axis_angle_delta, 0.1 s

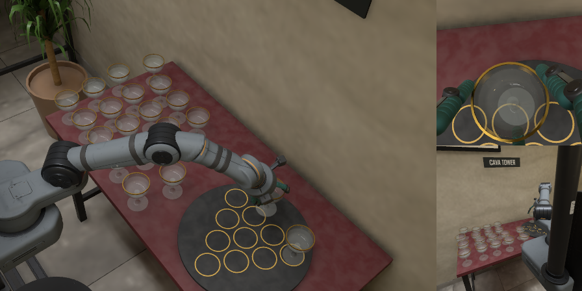R 741 -325 158, 57 7 -82, 52 -80 29, 90. Base. Camera -74 -862 1416, 48 46 -75, 76 -65 8

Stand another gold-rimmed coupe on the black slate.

position: -1.9 -4.3 -0.4; rotation: -0.05 -0.11 0.99 0.5; gripper: 7.6
base: 0.0 0.0 0.0
